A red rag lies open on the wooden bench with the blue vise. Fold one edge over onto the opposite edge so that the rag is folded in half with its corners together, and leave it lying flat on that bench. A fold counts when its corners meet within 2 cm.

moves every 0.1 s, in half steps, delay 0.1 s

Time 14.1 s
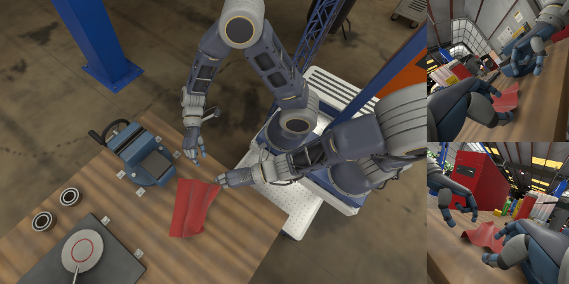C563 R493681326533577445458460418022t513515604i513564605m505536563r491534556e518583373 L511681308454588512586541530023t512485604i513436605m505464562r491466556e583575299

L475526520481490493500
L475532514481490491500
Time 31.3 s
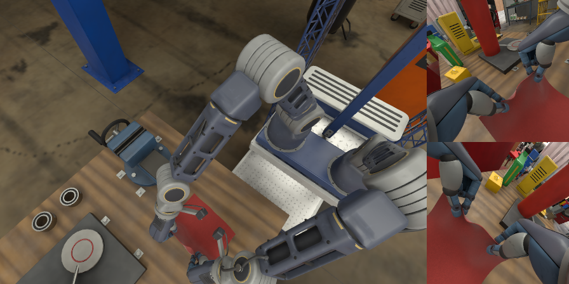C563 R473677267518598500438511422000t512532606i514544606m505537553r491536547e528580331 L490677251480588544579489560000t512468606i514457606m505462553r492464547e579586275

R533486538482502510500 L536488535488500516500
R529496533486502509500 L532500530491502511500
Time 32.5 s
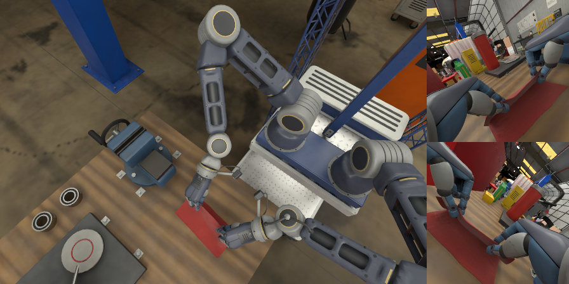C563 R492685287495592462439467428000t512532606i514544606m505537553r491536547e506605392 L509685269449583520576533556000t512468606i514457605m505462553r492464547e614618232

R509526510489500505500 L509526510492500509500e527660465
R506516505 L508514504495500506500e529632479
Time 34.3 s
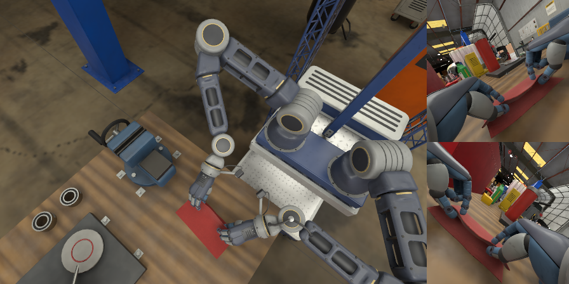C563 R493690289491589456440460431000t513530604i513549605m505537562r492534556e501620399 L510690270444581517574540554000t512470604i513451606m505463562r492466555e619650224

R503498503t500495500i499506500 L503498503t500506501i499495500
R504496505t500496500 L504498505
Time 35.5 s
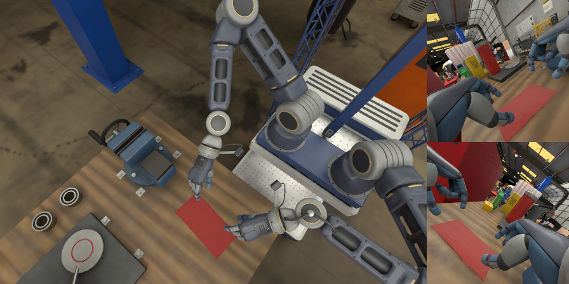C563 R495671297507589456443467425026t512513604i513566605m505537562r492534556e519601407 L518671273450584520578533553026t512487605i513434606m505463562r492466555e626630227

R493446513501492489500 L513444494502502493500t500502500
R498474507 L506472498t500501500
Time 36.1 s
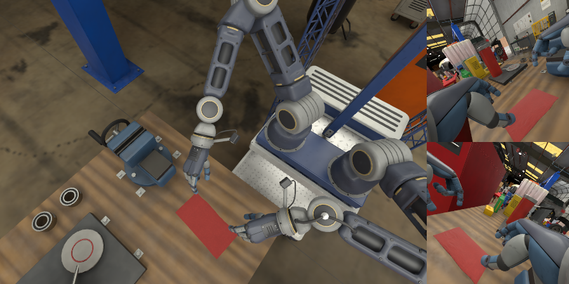C563 R494662299515589457444471422029t512511604i513568605m505537562r492534556e529591406 L521662271453586522580530553028t513489605i513433605m505463562r492466555e633616232

hold
hold
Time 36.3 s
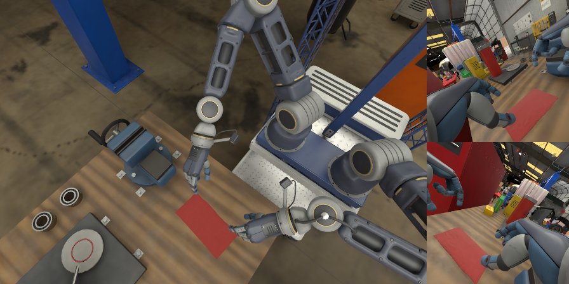C563 R494662299515589457444471422029t512511604i513568605m505537562r492534556e529591406 L521662271453586522579530553028t513489605i513433605m505463562r492466555e633616232

hold
hold
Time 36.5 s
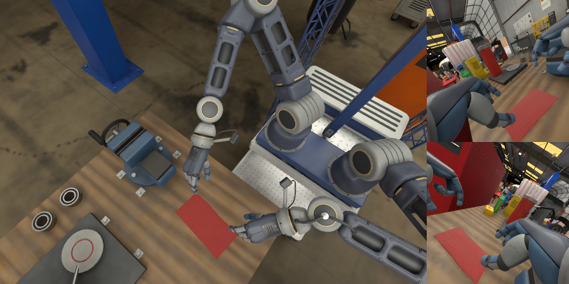C563 R494662299515589457444471422029t512511604i513568605m505537562r492534556e529591406 L521662271453586522579530553028t513489605i513433605m505463562r492466555e633616232

hold
hold
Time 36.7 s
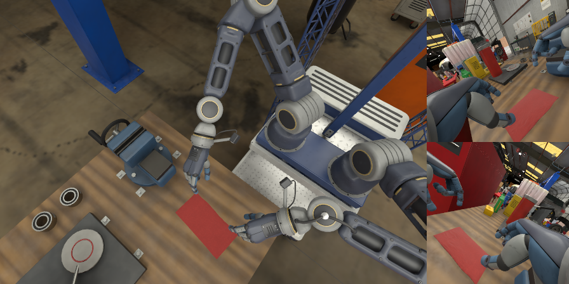C563 R494662299515589457444471422029t512511604i513568605m505537562r492534556e529591406 L521662271453586522579530553028t513489605i513433605m505463562r492466555e633616232

done
